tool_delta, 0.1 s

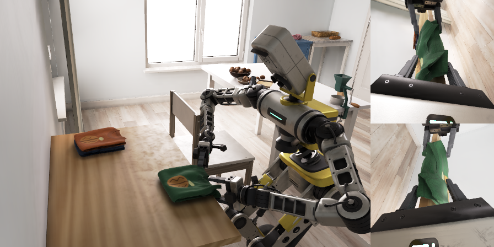R 85 700 1103, -18 26 -95, -5 -97 -25, 68. L 130 700 981, -75 26 61, 20 97 -16, 68. Base. Camera 710, 1 41 91, 100 -3 0

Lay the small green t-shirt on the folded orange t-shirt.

R501504497500500499492 L500496497500500501491 B500500500
